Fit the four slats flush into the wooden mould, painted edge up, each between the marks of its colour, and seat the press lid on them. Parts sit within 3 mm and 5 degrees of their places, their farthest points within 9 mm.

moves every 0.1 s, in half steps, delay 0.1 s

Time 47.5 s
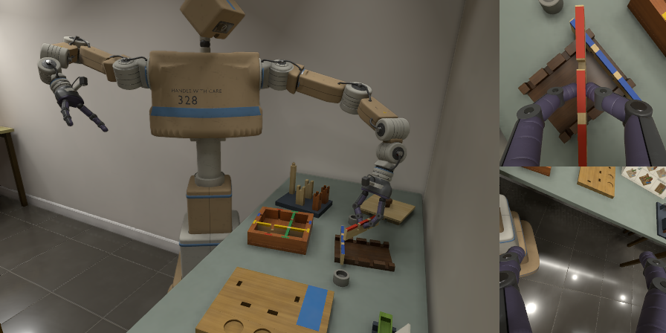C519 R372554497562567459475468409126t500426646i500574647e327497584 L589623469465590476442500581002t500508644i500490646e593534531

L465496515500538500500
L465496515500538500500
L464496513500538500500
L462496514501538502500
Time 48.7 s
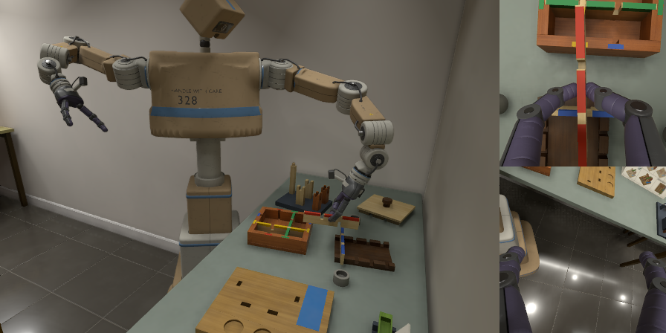C519 R372554497562567459475468409126t500426646i500574647e327497584 L567622477458590510523500597002t500508644i500490646e585532517

L465496515498538501500
L465498515498538501500
L463498516498538501500e483490475
L462498514500538500500
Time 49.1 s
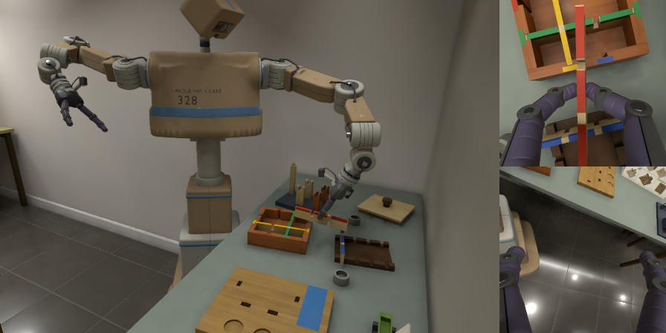C519 R372554497562567459475468409126t500426646i500574647e327497584 L558622481462590522552502585002t500508644i500490646e580531512

L462498514500538500500
L464498513498536501500e479488476
L465498515498536501500e479486476
L463498516498538501500
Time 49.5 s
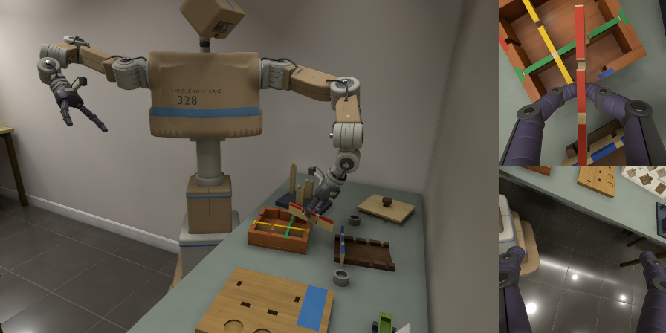C519 R372554497562567459475468409126t500426646i500574647e327497584 L551623483468590530571502570002t500508644i500490646e577529508

L463498516498538501500
L463498516498538501500
L465500515500538500500
L465500515500538500500
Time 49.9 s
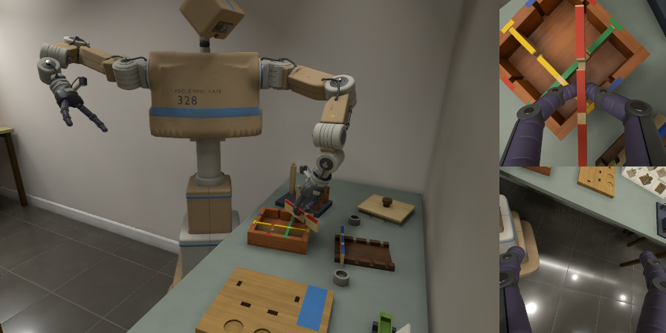C519 R372554497562567459475468409126t500426646i500574647e327497584 L544623486477590536588503547002t500508644i500490646e572528504

L463498516499538503500
L463498516499538503500
L465498515498538501500
L465498515498538501500
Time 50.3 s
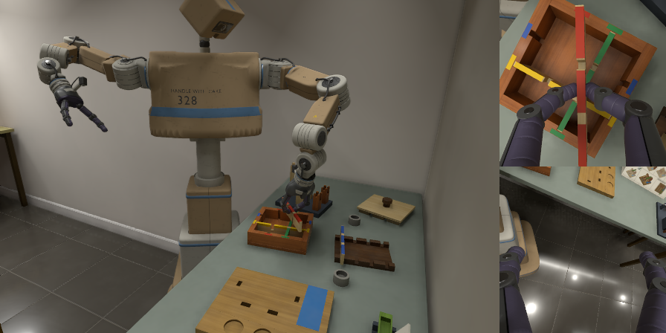C519 R372554497562567459475468409126t500426646i500574647e327497584 L536623489488590541598504520002t500508644i500490646e566527499

L465500515498538501500
L464500517498538501500
L464498517498536501500
L466500517498536501500
